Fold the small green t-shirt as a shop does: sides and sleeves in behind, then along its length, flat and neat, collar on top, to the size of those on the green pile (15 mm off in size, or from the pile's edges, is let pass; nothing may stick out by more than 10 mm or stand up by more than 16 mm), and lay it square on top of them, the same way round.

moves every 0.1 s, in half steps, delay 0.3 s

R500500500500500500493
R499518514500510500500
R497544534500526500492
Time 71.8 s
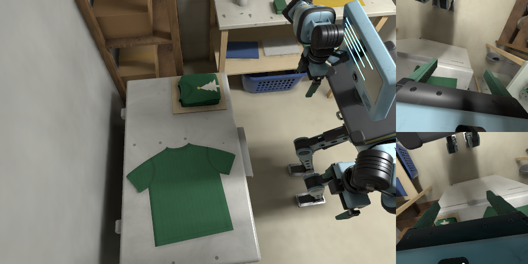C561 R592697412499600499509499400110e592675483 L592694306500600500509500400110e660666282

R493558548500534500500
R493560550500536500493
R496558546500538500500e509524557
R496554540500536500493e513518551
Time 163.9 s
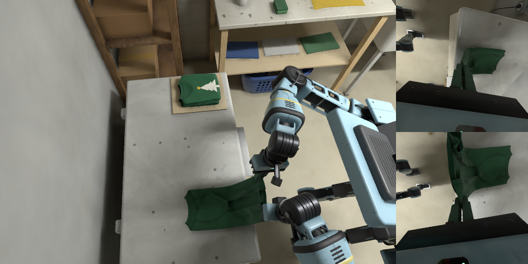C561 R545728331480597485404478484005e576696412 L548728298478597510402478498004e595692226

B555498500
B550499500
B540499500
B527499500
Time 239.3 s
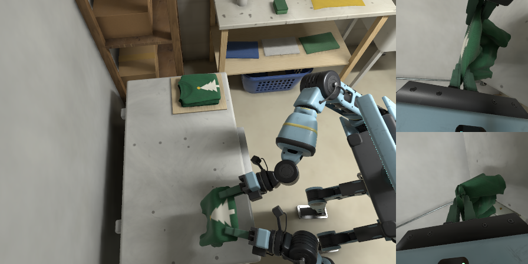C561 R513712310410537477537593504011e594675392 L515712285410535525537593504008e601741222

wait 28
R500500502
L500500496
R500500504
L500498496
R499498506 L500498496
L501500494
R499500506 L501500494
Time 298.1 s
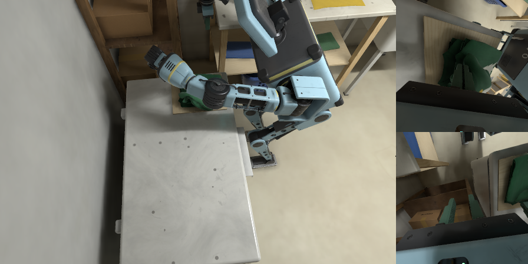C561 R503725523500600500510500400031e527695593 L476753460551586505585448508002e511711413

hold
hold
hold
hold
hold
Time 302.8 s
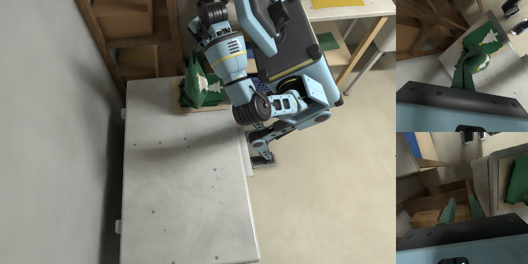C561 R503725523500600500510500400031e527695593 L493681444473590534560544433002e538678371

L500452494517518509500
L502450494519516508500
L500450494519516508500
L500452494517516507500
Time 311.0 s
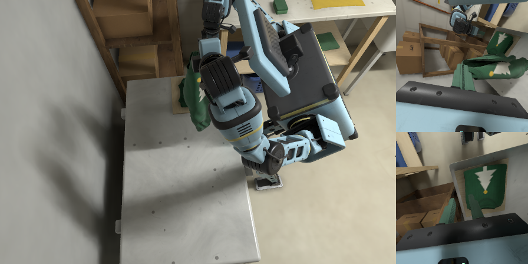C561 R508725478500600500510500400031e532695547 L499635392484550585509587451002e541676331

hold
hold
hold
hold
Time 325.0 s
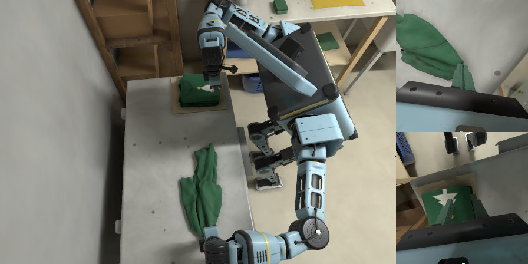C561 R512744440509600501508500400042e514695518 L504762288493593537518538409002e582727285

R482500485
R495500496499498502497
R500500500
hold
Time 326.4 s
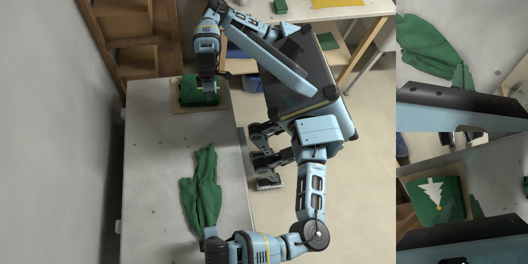C561 R505743432505600500510500401033e512695509 L504762288493593537517538409002e582727283

L501502511500498500500 B500508498
L501502514 B499508498
L503500515 B499509498
L503498515 B499510498
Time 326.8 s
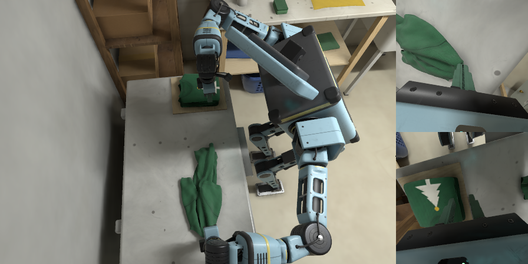C561 R505743430505600500510500400033e513695506 L504762288493593537518538409002e583727280

L500500516 B500510498
L502500517500498500500 B500511498
L502500520 B499512498
L502500520 B499512497
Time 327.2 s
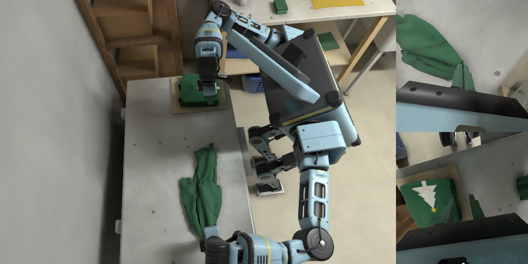C561 R506743427505600500509500400033e514695504 L505762288493593537517538409002e583727277

L502500520 B499512497
L501500521 B499513497
L503500522500498500500 B499514497
L504500524 B499515497
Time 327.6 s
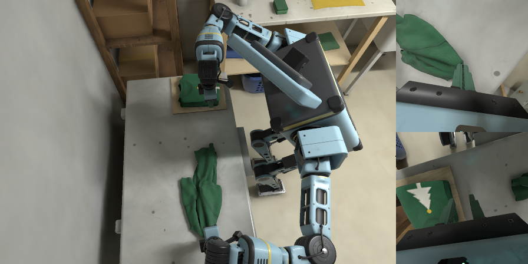C561 R507743422505600500508500400033e516695498 L505762288493593537517538409002e584727271

L504500524 B499515497
L503500522500498500500 B499515497
L502500524 B500515497
L503500525 B500515497
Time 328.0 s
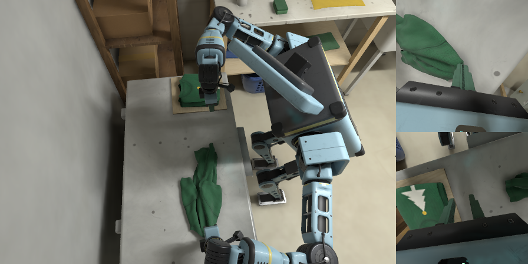C561 R507743416505600500507500400033e517695493 L505762288493593537517538409002e584727265

L502500527 B499516496
L502500527500498500500 B498517496
L504500528 B499517497
L503500525 B499517497
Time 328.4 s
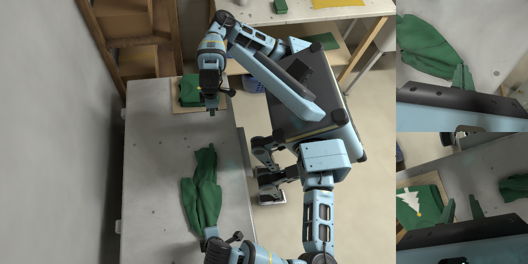C561 R508743412505600500506500400033e518695489 L505762288493593537518537409002e584727260

L502500527500498500500 B499517496
L504500528 B499517496
L502500527 B499517496
L503500527500498500500 B499517496
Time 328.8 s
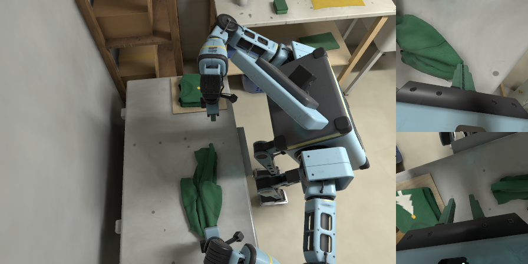C561 R509743405505600500505500400033e520695482 L505762288493593537518537409002e583727253

L503500527 B499516497
L503500527 B499516497
L503500530 B499517496
L503500527502498501500 B499517496
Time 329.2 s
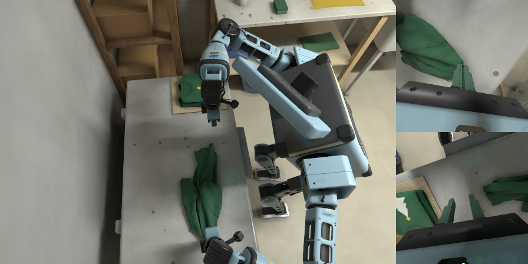C561 R509743399505600500504500400033e522695476 L505762287493593536518537409002e581727246

L503500527 B499517497
L503500527500498500500 B499516497
L503500527e492494501 B499516496
L501500526 B499516496
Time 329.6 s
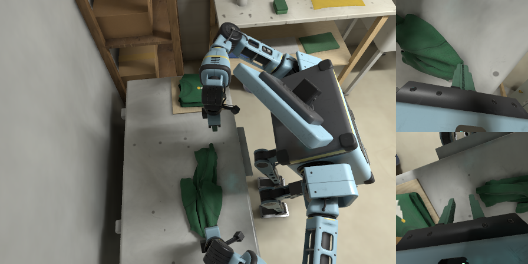C561 R510743393505600500503500400033e523695469 L505762287493593537518538409002e579727239

L503498524500498500500 B499516497
L503500524 B499515497
L503500524 B499514497
L503500524 B499514497
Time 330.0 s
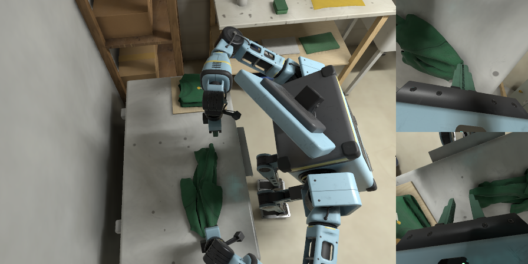C561 R511743387505600500502500400033e525695463 L505762287493593537518537409002e576727233

L501500523500498500500 B499514497
L502500521 B499513497
L502500518 B500513497
L501500520 B500512497
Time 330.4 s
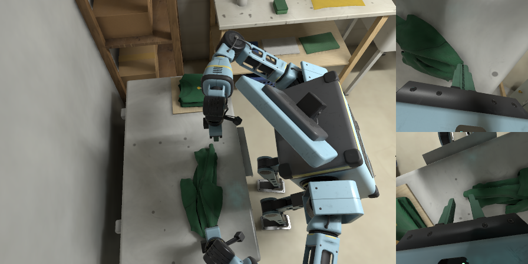C561 R511743381505600500501500400033e526695458 L505762287493593537518537409002e573727227

L502500518500498500500 B499511498
L502500518 B499511498
L503500517 B499511498
L502500516 B499510498
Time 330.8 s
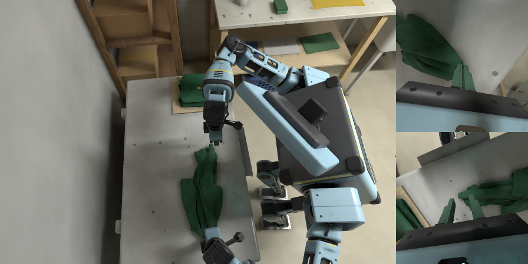C561 R511743377505600500500500400033e527695453 L505763287493593537518537409002e570728223

L500500514 B500509498
L501500513 B500508498
L501500513500498500500 B500507498
L502500511 B499507499
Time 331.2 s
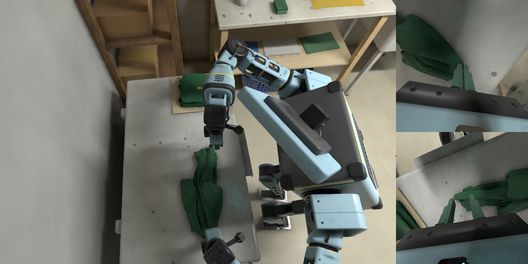C561 R512743373505600500499500400033e528695449 L505762287493593537518537409002e568728219

L501500510 B499506499
L502500508 B500505499
L500500507 B500504499
L498500506 B500504499
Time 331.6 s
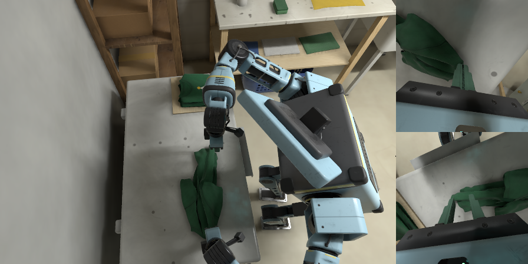C561 R512743370505600500499500400033e528695446 L505762287493593537518537409002e565728216

L502500504
L502500501 B500502500
L501500503
hold
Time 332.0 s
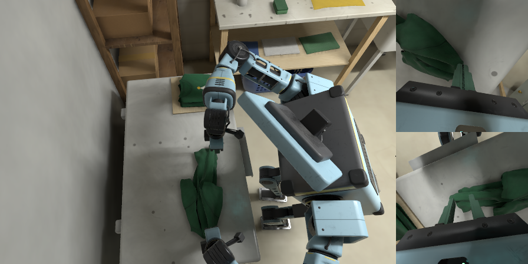C561 R512743368505600500499500400033e529695444 L505762287493593537518537409002e564728215

L500500500
hold
hold
E499500
E487503
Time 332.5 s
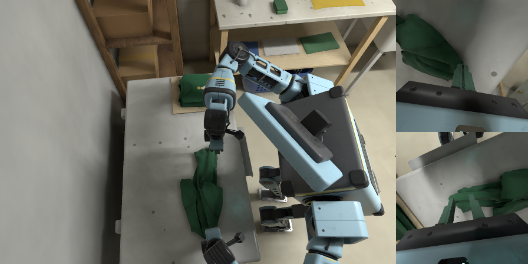C561 R512743368505600499499500400033e529695443 L505762287493593537518537409002e564728215

E461509
E430516
E410520
E411519
E434514
hold
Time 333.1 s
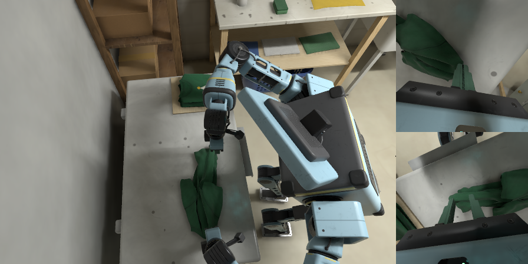C561 R512743368505600499499500400033e529695443 L505762287493593537518537409002e564728215

hold
hold
hold
hold
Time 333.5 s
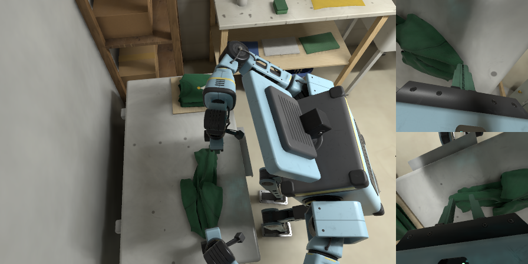C561 R512743368505600499499500400033e529695443 L505762287493593537518537409002e564728215

hold
R500500496
R504502482
R506504464500498502500
R507506452500496504500
R508510445502498504503
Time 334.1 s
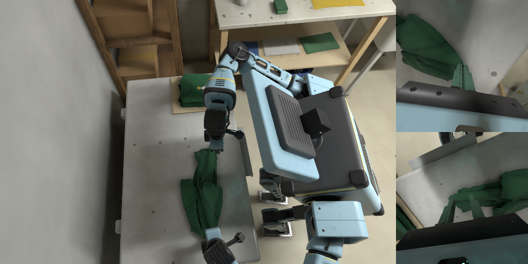C561 R512743367505600499499500400033e528695442 L505762287493593537518537409002e564728215

R508516443502498504500
R508520443500496504500e491498449
R506524442500496504500
R504526440500498504500
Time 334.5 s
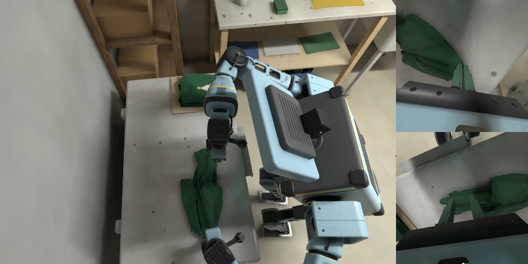C561 R514745358503600500500500400036e526694434 L505762287493593537518537409002e564728215

R505532438
R504536442
R503540454
R501542468
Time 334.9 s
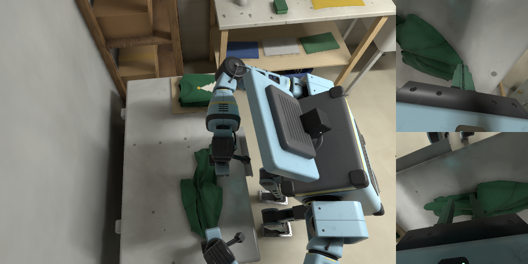C561 R515750345501600500503500400036e524695422 L505762287493593537518537409002e564728215

R502542482
R499540492e497512492
R500530498
R500520500
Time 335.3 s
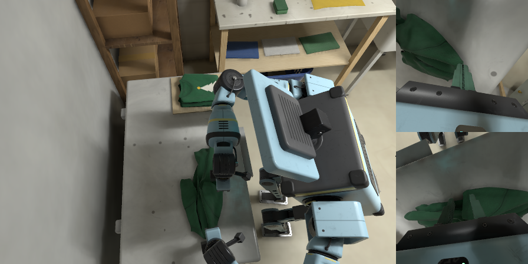C561 R516760334500600500503500400036e522701411 L505762287493593537518537409002e564728215

R500514502
R500512502
R500508500
R500504500500500500497
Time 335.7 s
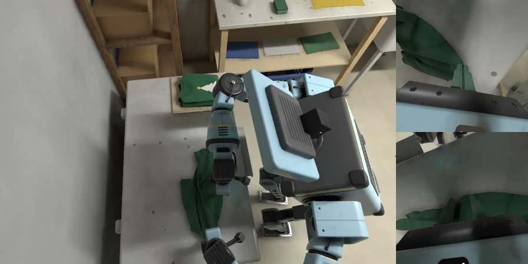C561 R516766333500600500503500400036e522702410 L505762287493593537518537409002e564728215

R500502498500500500496
R500502496500500500497
R501502494
R501502494500500500497
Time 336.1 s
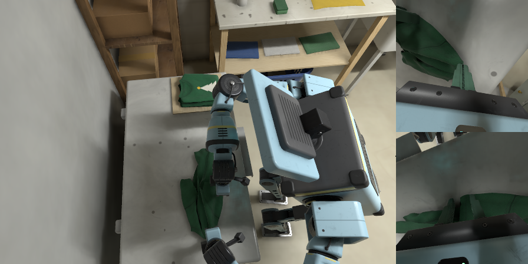C561 R516767334500600500503500400033e521703411 L505762287493593537518537409002e564728215

R501502494
R501502494500500500497
R501502494
R499502494500500500497
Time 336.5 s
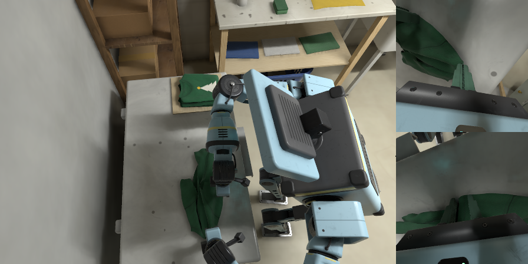C561 R516767333500600500503500400027e521703410 L505762287493593537518537409002e564728215

R499502494
R501502494500500500497
R501502494
R501502494500500500497
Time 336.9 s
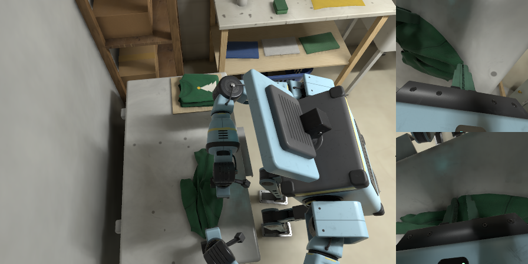C561 R516768331500600500503500400021e521704408 L505762287493593537518537409002e564728215

hold
R500502496502500500497
hold
R500502500500500500497
